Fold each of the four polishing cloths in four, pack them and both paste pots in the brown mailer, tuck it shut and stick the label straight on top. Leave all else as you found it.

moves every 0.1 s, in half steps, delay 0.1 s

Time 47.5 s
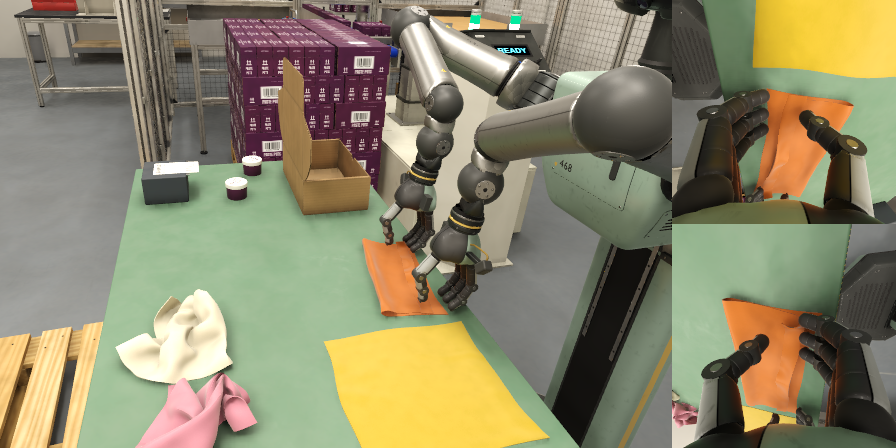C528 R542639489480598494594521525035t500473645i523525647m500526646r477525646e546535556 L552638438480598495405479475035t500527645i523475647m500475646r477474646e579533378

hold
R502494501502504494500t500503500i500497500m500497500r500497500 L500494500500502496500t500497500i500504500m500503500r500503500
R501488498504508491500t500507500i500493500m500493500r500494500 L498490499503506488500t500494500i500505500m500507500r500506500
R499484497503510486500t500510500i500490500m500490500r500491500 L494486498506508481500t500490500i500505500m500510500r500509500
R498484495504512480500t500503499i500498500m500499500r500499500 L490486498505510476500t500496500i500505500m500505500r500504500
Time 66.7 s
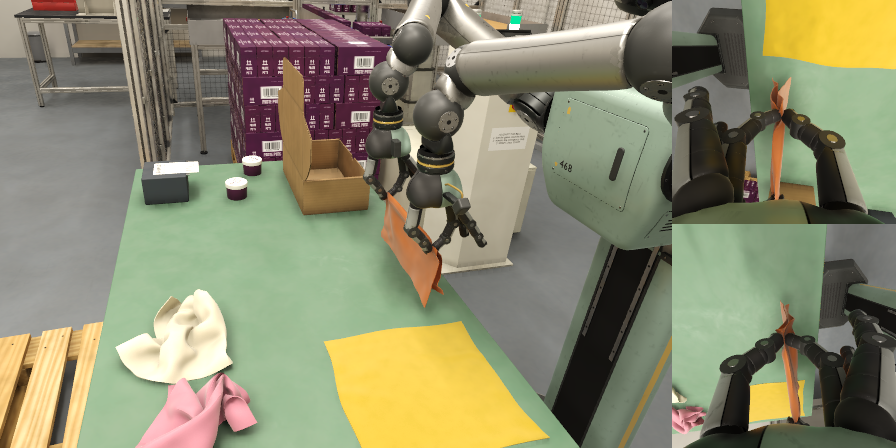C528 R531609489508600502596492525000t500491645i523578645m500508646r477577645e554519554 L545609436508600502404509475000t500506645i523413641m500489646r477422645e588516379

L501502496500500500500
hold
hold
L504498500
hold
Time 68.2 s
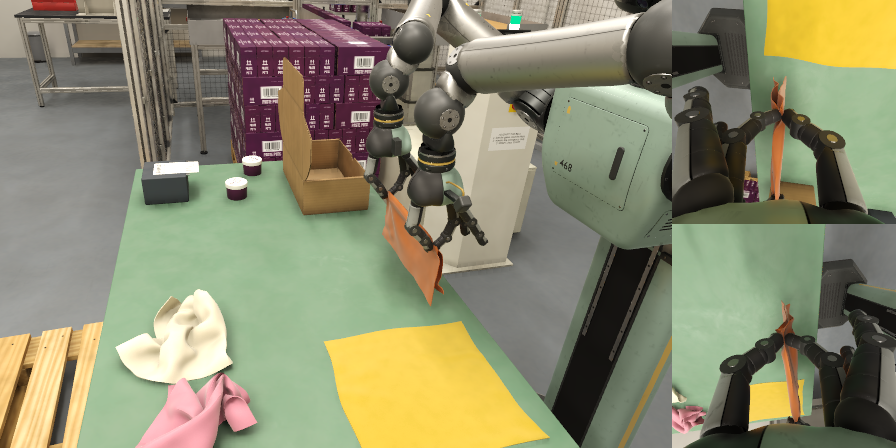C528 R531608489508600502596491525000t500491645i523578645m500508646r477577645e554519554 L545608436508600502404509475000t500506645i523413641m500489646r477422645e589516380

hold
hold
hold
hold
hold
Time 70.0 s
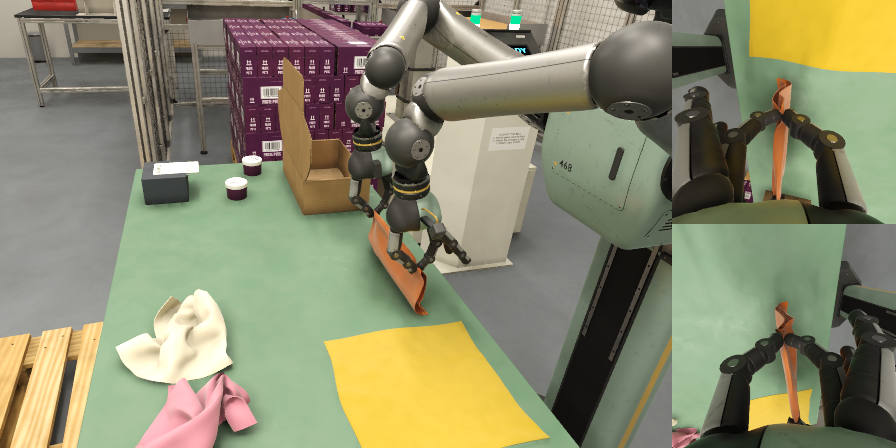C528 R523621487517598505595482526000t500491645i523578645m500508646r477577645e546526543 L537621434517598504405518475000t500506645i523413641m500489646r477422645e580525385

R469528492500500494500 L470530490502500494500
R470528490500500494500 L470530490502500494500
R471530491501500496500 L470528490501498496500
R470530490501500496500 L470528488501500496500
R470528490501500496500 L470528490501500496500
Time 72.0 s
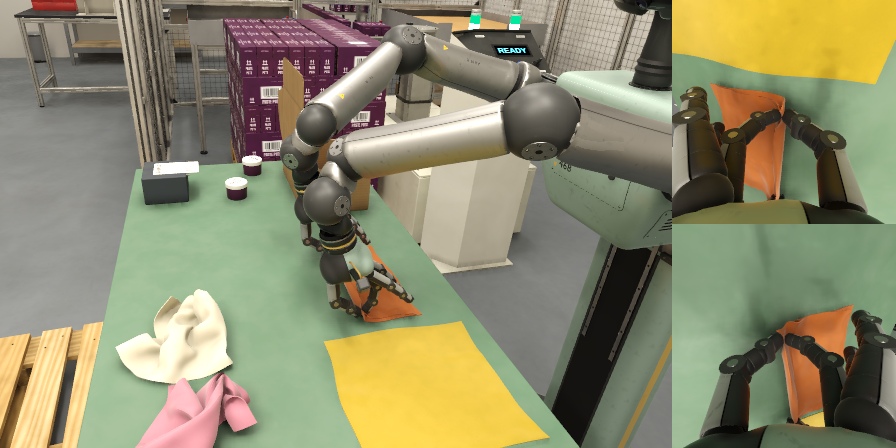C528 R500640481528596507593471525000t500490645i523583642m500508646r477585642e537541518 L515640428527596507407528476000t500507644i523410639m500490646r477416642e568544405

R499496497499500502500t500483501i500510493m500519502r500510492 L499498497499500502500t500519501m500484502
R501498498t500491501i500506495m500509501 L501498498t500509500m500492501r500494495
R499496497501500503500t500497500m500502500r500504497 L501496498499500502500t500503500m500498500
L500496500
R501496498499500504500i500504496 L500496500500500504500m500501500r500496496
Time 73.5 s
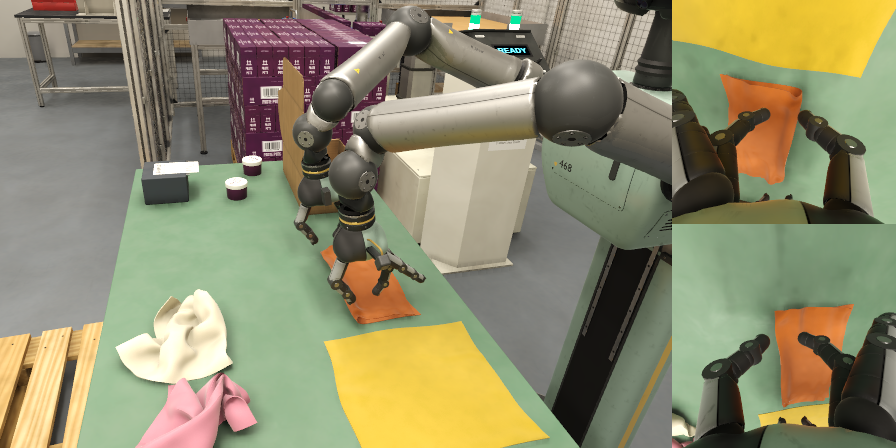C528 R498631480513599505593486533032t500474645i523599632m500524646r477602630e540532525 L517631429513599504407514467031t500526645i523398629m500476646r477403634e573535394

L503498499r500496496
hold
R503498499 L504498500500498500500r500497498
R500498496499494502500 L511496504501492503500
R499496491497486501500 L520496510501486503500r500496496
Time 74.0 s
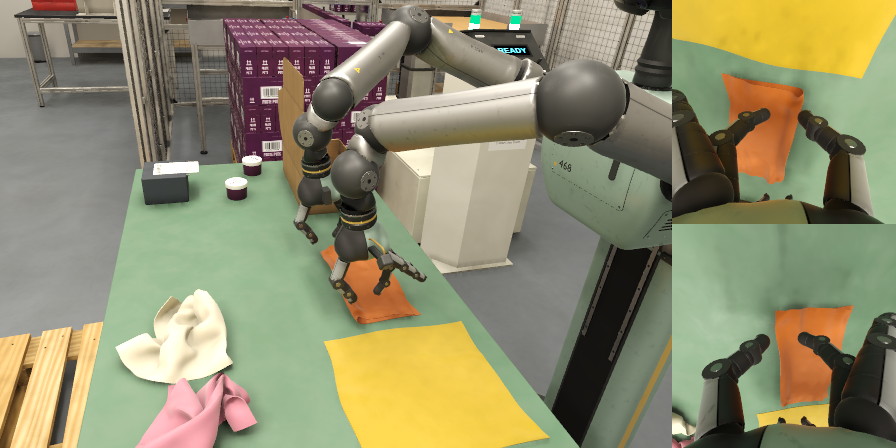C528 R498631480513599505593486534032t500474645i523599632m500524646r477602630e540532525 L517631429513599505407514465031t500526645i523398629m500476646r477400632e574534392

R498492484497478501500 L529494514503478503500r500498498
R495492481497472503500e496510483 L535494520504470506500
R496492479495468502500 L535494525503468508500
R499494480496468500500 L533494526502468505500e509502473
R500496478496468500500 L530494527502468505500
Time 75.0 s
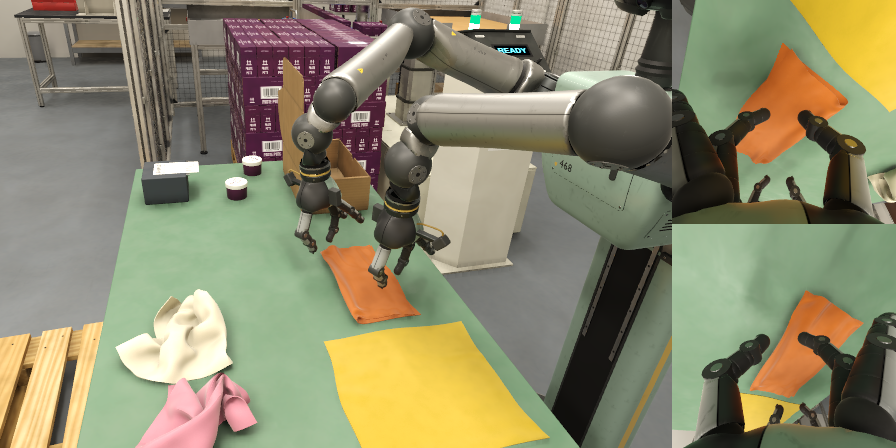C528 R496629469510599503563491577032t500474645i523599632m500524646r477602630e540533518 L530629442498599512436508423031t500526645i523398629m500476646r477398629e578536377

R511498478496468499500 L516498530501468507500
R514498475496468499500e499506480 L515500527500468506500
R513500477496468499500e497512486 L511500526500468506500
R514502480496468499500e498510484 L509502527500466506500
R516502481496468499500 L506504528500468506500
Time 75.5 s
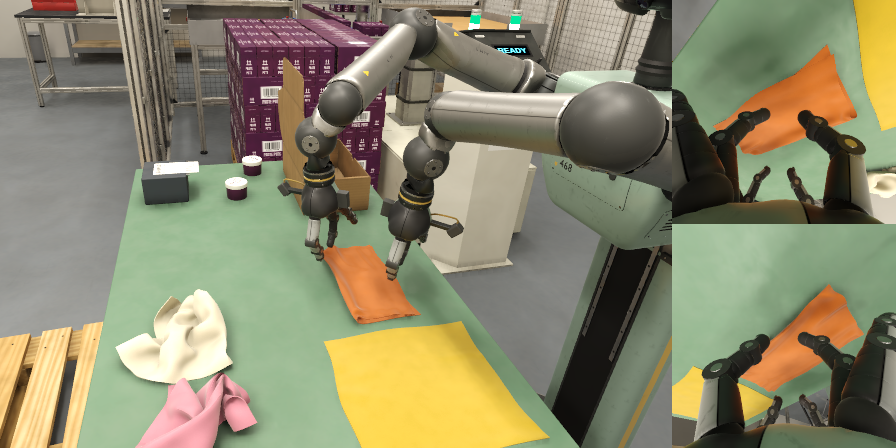C528 R499629463510599503537494593032t500474645i523599632m500524646r477602630e540533514 L533629449489599511462506408031t500526645i523398629m500476646r477398629e576537379

R521504480498468499500 L505504526500468506500
R522506483498468499500 L503504525500468506500
R521506485496468499500 L502506522500468506500e489502532
R521506485497468497500e500508485 L500508522500468506500e493492540
R520510487499468497500e496516483 L496510520500466506500e494486543
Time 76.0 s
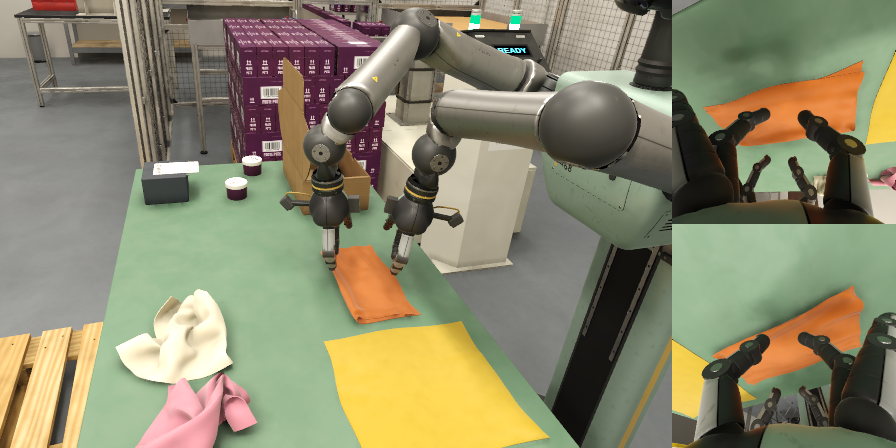C528 R503631458511599503507496600032t500474645i523599632m500524646r477602630e541532511 L534631456481598505492504400031t500526645i523398629m500476646r477398629e573539387

R520516487501468498500e497516481 L495514517498468506500e492498542
R522520487501468498500 L494520515499468504500e489510539
R518524492501474496500 L496524509500474504500
R513520494499482497500 L496520505500482504500
R509512495498490499500 L499512502499490502500
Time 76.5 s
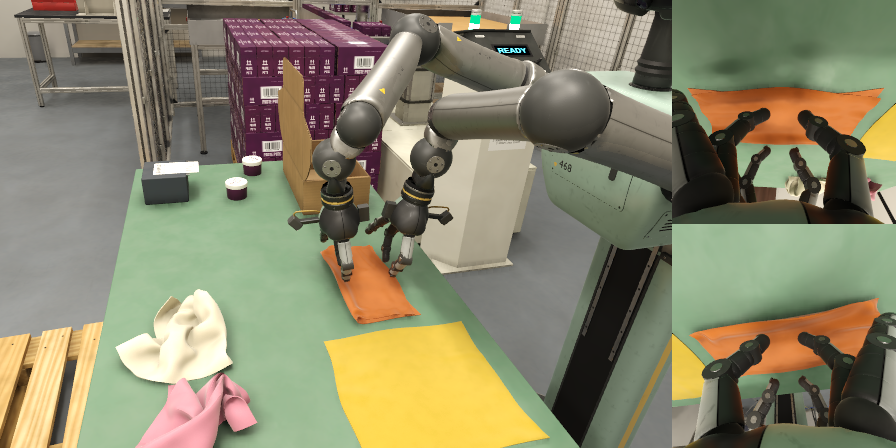C528 R508636455512599507478496598032t500474645i523599632m500524646r477602630e541535507 L532636461476597498522503402031t500526645i523398629m500476646r477398629e571539397

hold
L504498501
hold
hold
hold
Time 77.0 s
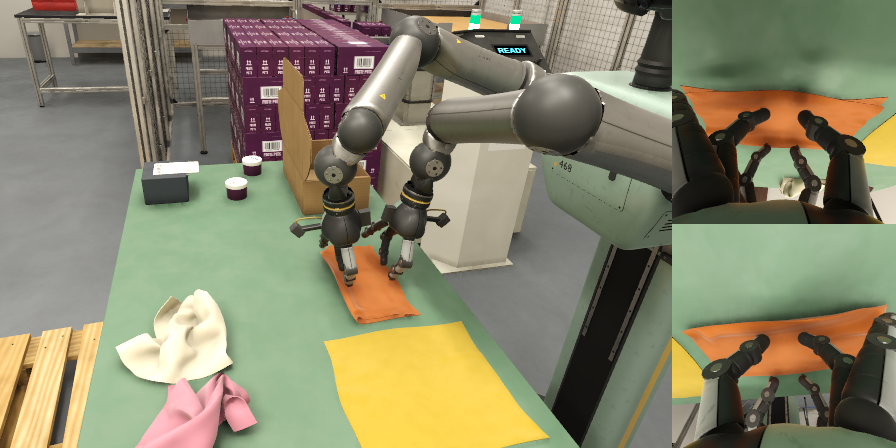C528 R509637455512599506474497597032t500474645i523599632m500524646r477602630e541536507 L532637461476597497526503403031t500526645i523398629m500476646r477398629e570540399

R502502501502500501500 L500500500
R501504503 L500504500
R504508501 L502508501502500501500
R504512501 L501510503
R504514501 L502512501
R502512501e493520495 L502514501
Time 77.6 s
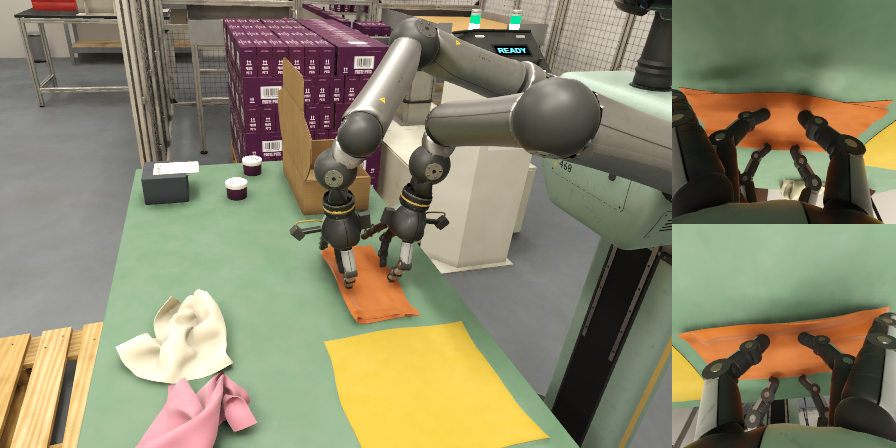C528 R509640455512599507474496596032t500474645i523599632m500524646r477602630e540537506 L531639461475597498526504403031t500526645i523398629m500476646r477398629e570541399

R502510501e492522493 L503512499
R502508501e493520495 L503508499
R501508503t500501500i500503497m500496499
Rt500504500i500501499m500491498r500496503
Rt500506499i500497502m500488497r500494505 Lt500501501
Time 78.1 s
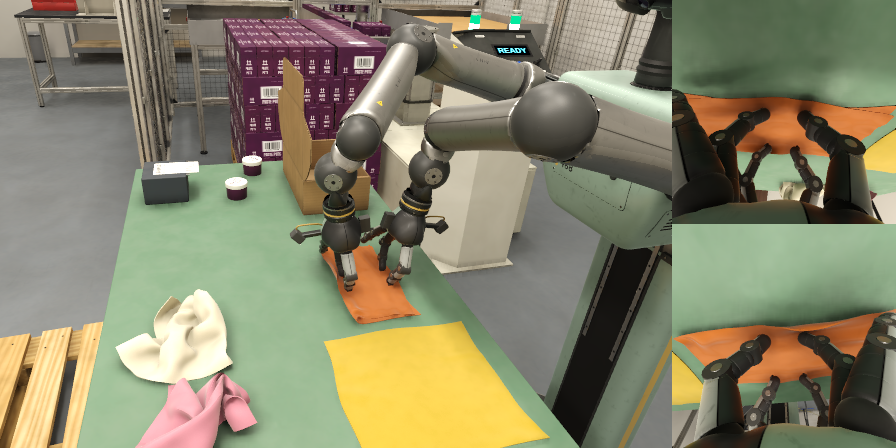C528 R509641455512599506474497596029t500475644i523599633m500522646r477602630e539540507 L531641461475597497526504403031t500525644i523398629m500476646r477398629e569542399

Ri500495504m500491498r500494505
Rt500504500i500495504m500497500r500494505
R503506503t500503500i500499500m500498500r500494505 Lt500500501
Rt500511498i500502499m500487495r500494504 Lt500497500m500504500
Rt500520493i500502499m500473486r500496503 Lt500496500
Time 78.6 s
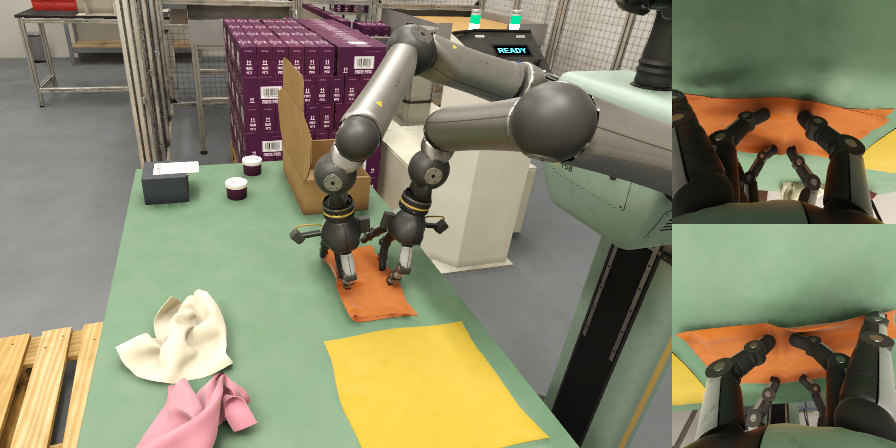C528 R509641455512599506474497596013t500482643i523591639m500513644r477593637e539540507 L531641461475597497526504403030t500525645i523398629m500476646r477398629e569542399

Rt500523489i500501499m500469481 Lm500504500
Rt500520491i500498501m500475485r500496503 Lt500496500m500504500
R504504501503500499500i500498501r500497502 L502504501m500504500
Rt500520490r500498501 Lt500497500m500504500
Rt500521489i500502499m500474485r500500499 Lt500497500m500504500
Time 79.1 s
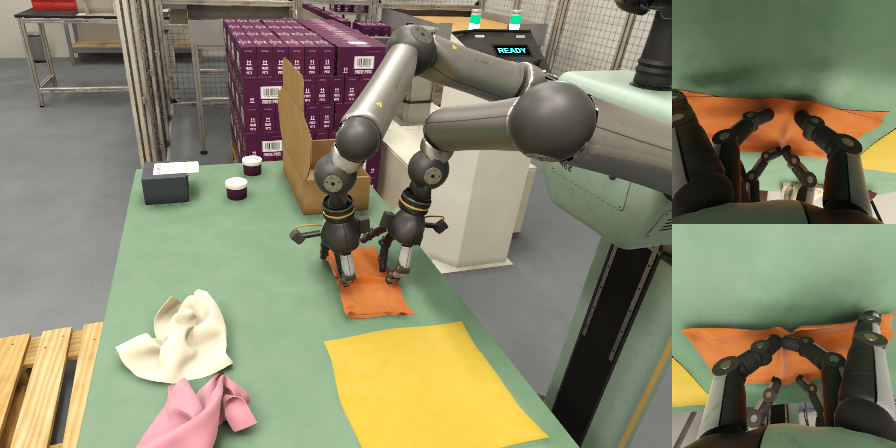C528 R509641456512599508474496597000t500489642i523587641m500504640r477589640e539540507 L531641461475597497526504403021t500521644i523398629m500481646r477398629e569542399

R502504501500500500500 Lt500497501m500504500
Rm500472483 Lt500497501m500505500
Rm500470482 Lt500497501m500505500
Lt500496500m500505500
Lt500496500m500505500
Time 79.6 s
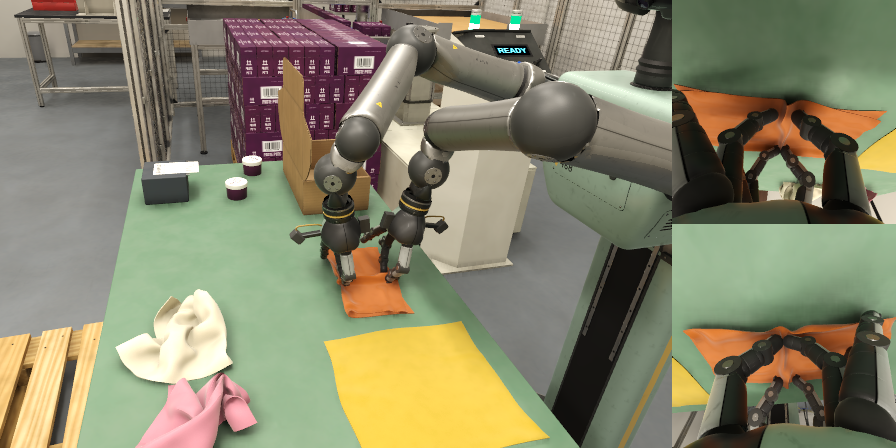C528 R509642455512599507474496597000t500490642i523588640m500506642r477584643e539540507 L531641461475597497526504403013t500517645i523398629m500487647r477398629e569542399

Lt500496500m500505500
Lt500496501m500505500
Rt500520489 Lt500501501m500506500
Lt500501500m500506499
Lm500507499
Lm500507499
Lt500495498m500508496
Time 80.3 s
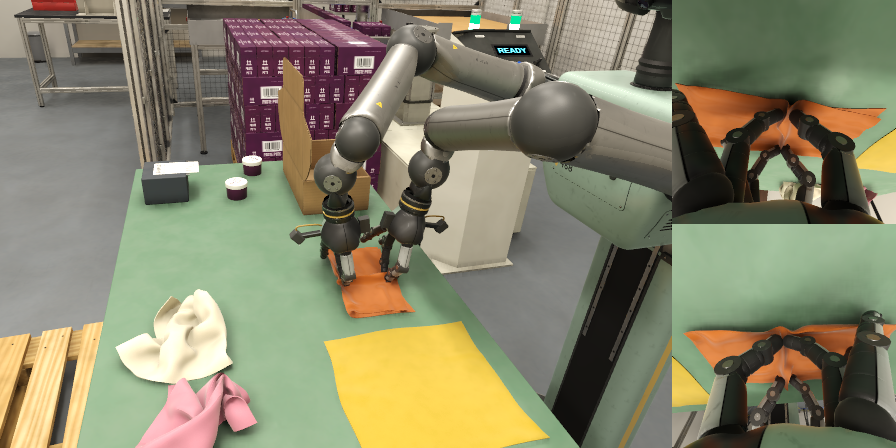C528 R509641455512599507474496597000t500490642i523589640m500506642r477584643e539540507 L531641462475597497526504403005t500516645i523398629m500493648r477398629e569542399

Lt500484494i500503502m500523487r500504504
Lt500474487i500506505m500535475r500506505
Lt500473485i500506505m500536472r500506505
Li500506505m500536473r500506505
Li500506505r500506505
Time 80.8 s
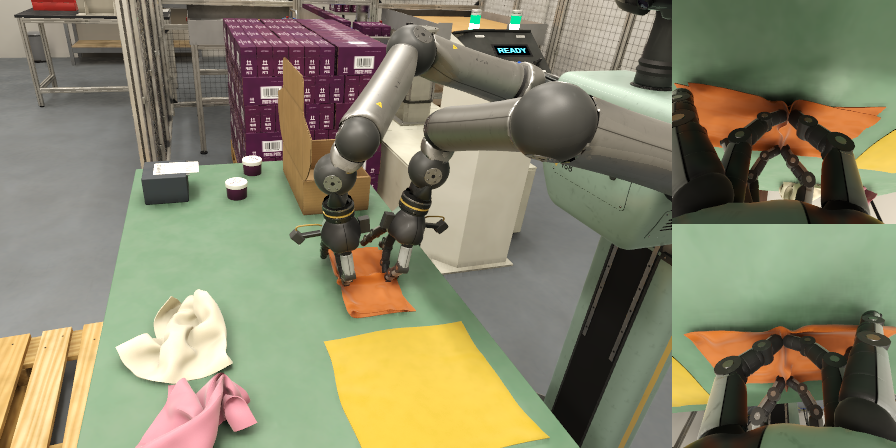C528 R509641455512599507474496597000t500490642i523589640m500506642r477584643e539540507 L531641461475597497526504404000t500513644i523403634m500497645r477403634e569542399

R503504499502500501500 Li500507505r500507505
L503504499503500499500i500507505
R503504499502500501500 Li500504503
R503504499504500500500 L503504499504500501500i500504502r500504502
R503504499506500500500 L502504501506500502500t500474486i500501501r500505503
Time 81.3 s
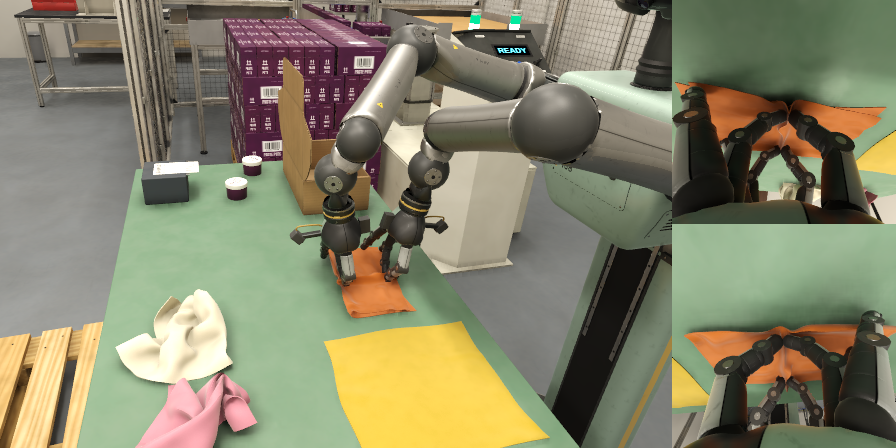C528 R509641455512599509474494596000t500490642i523589640m500506642r477584643e539540505 L531641461475597499526506404000t500513644i523412640m500497645r477412640e570543397

R503504499506500502500 L503504499506500500500r500505503
R504506500506500502500 L503504499506502500500i500502501r500505503
R504506501508500501500 L504506500506502500500i500501500
L504506501506500502500r500502501
R502506501504500500500 Li500502501
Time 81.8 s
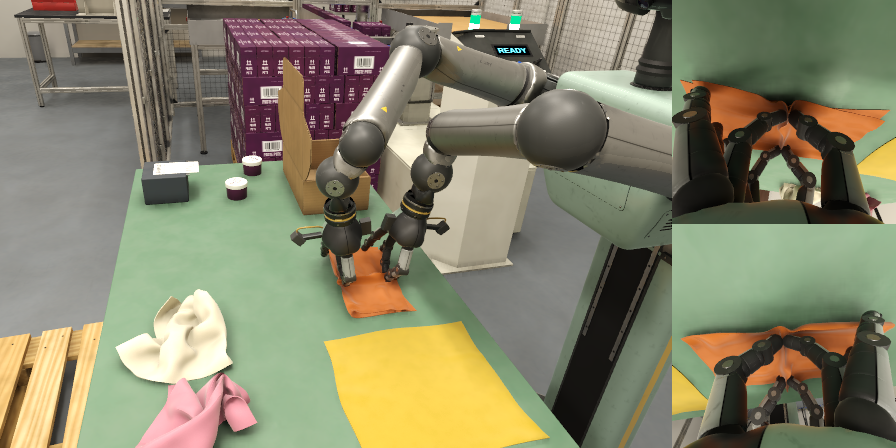C528 R509641455511598514475489596000t500490642i523589640m500506642r477584643e540540502 L531641461474596504525511404000t500513644i523414642m500497645r477417644e570543394

L502506501503500499500i500505502
R504506501 Li500505503r500501500
Li500504502
Li500504502r500501500
Li500502501r500502501
Li500502501r500503501
Li500502500
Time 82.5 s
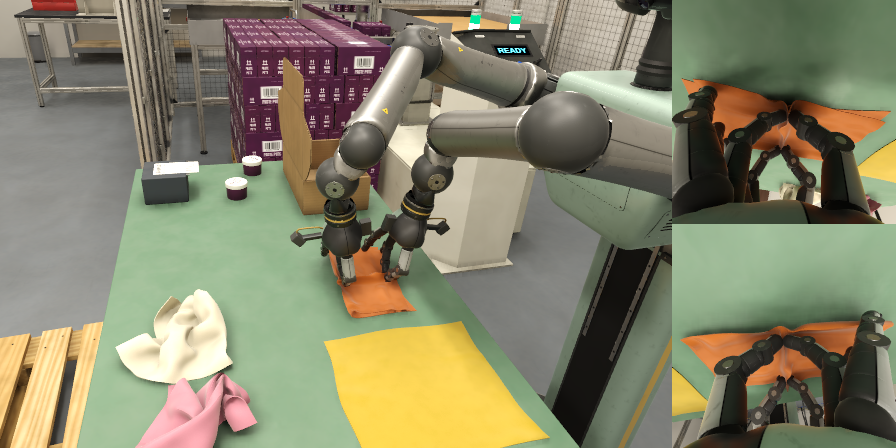C528 R509641455511598515475488596000t500490642i523589640m500506642r477584643e541540501 L531641461474596505526512404000t500513644i523421645m500497645r477421645e570544393

R504502501 L504502501i500501500
R504498501 L504498501i500501500
R502490501 L502490501
R502482501 L504482501
R504476501t500517491i500499500m500476486r500504497 L504476501
R504476501t500512495i500498501m500483492r500503498 L504476501
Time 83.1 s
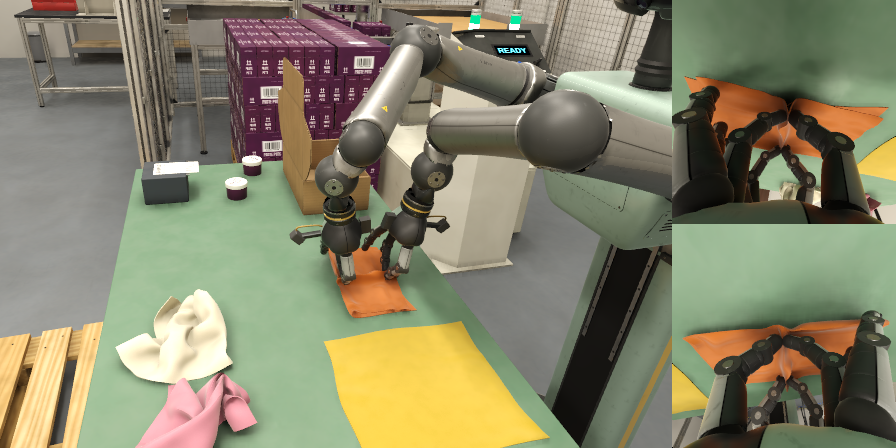C528 R508640455511598515475488596000t500490642i523589640m500505642r477584643e541538501 L531639461474596505526512404000t500513644i523422645m500497645r477423645e571543392

R502480501t500508497m500489496 L503482499
R501486498i500502498r500504497 L503488499
Rm500488495r500505497 L502492501
R502498501t500509496i500505497
Rt500510496
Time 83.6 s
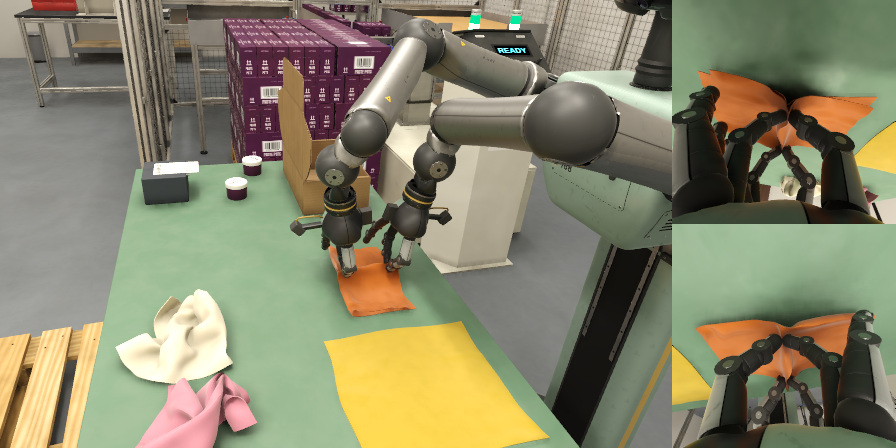C528 R509635455511598515475488596000t500489643i523583644m500505643r477584643e542536501 L531635461474596505526512404000t500513644i523422645m500497645r477422645e571540392

hold
Rm500488494
Rm500487494
Ri500502499
hold
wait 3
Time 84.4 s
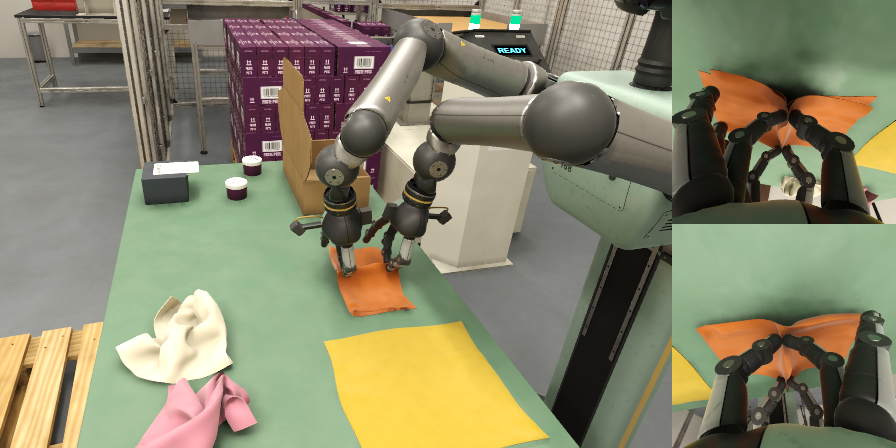C528 R509635455511598515475488596000t500489644i523588640m500506644r477588641e542536501 L531635461474596505526512404000t500513644i523422645m500497645r477422645e571540392

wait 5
Rt500510496
hold
hold
hold
Rt500510496
R503492499 L503494499
R502480501 L503482499
R502466501t500511495m500486493 L502466501
R504450501 L502450501
R504440501 L503442499e514464497
R504438501 L503438499e516460498
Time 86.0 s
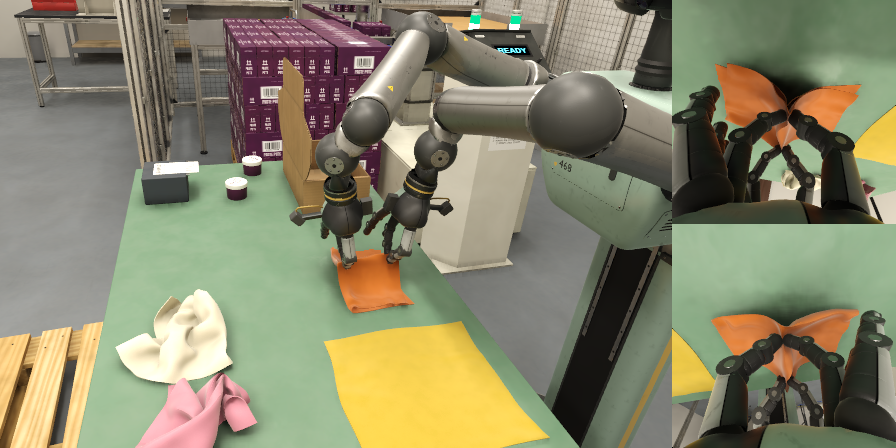C528 R509629455511598515475488596000t500489644i523588640m500506644r477588641e543532501 L531628461474596505525512404000t500513644i523422645m500497645r477422645e573537391

R504438501502502501500e524462488 L503438499500502500500e523450501
R503438503502504501500e527460487 L504438500500506500500e528446500
R508442507500510500500e520468497 L509442499500512500500e525458493
R511456515500520500500e511478511 L513456499500518500500
R514470519500526500500e506482517 L518470499500524500500
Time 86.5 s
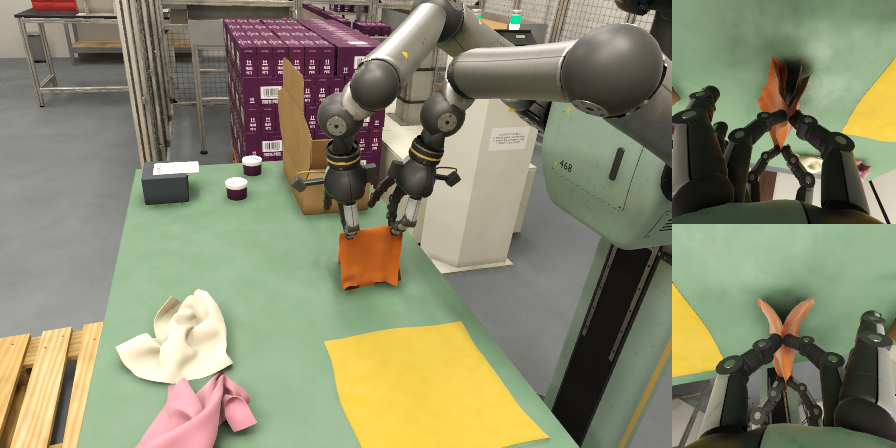C528 R510611456511598514481488597000t500489644i523588640m500506644r477588641e550520503 L533611461474596507519512403000t500513644i523422645m500497645r477422645e580523390

R515484521501526498500e502486522 L518484499501526498500
R516490524499528497500e496492531 L518490499499528497500
R518492525499528497500e494498536 L520492499499528497500
R520492525501528498500e498494536 L519494501498528499500
R521492523500528500500e501492535 L519494501500528500500
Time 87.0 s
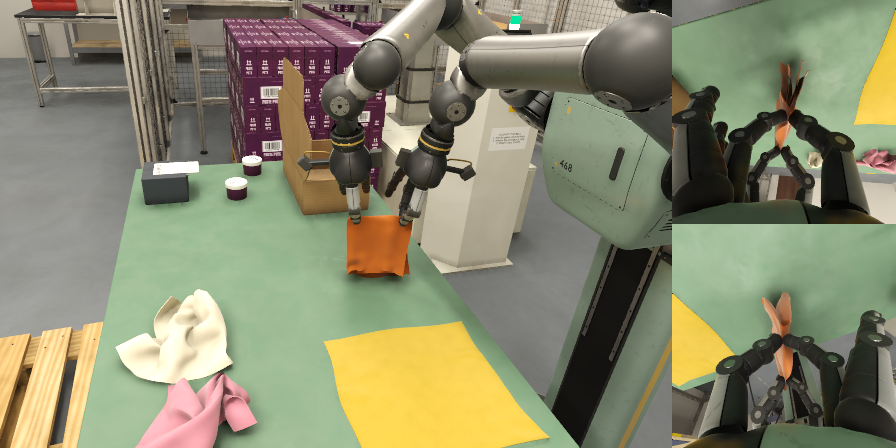C528 R513608462516598511504488599000t500489644i523588640m500506644r477588641e549518511 L537607461477597512497512401000t500513644i523422645m500497645r477422645e582521386

R521494523498528499500e499496540 L519496501499528497500
R521496523499528497500 L516496502499528497500
R520496525499528497500 L514496501499528497500e496512488
R523498524499526497500 L514498501499528497500
R523496524498528499500 L514498501500528500500
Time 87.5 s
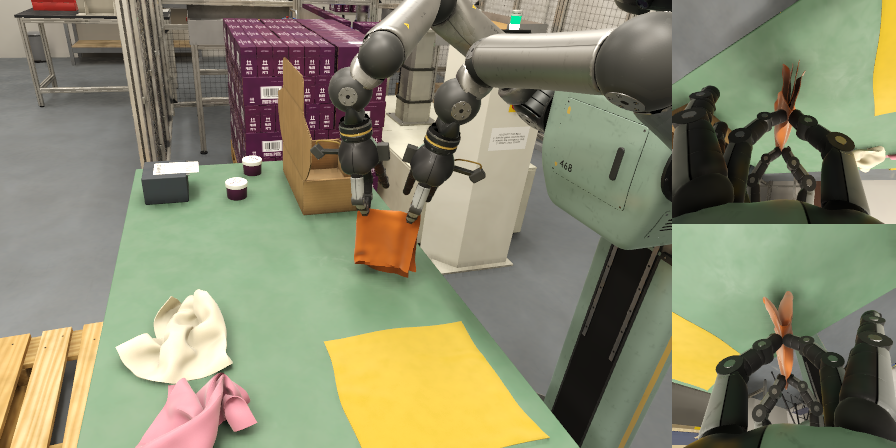C528 R518607468519598506529489595000t500489644i523588640m500506644r477588641e549516523 L541606461482597516471511405000t500513644i523422645m500497645r477422645e583521382

R523496522500528500500 L514498501500528500500
R523496522500528500500 L516498502498528499500
R525498523498528499500 L514498501498528499500
R524500525498528499500 L512498503498528499500
R525498523500528500500 L512498503498526499500
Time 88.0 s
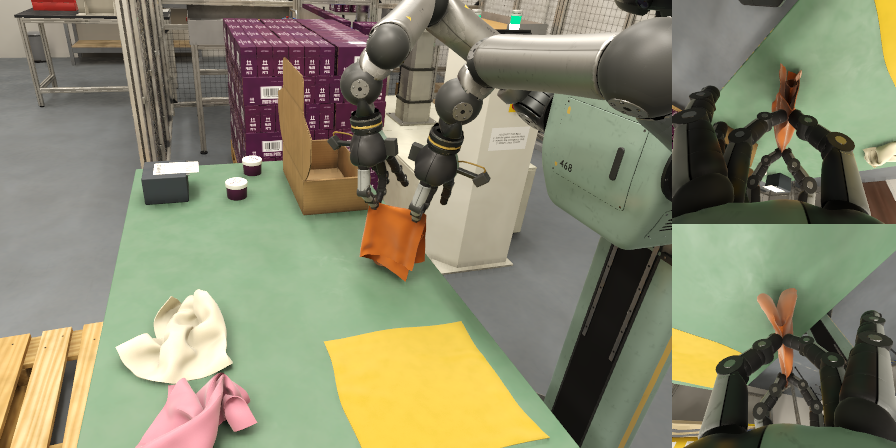C528 R525607475520598498555490583000t500489644i523588640m500506644r477588641e549520540 L545606462488597520444510418000t500513644i523422645m500497645r477422645e584522381

R526498521500528500500 L512500503500526500500
R527498519498528499500 L514500503500528500500
R526498521498528499500 L512500503500528500500
R526500521500526500500t500512495m500484493 L511500504500528500500e501494507
R528500522500528500500 L511500504498528499500
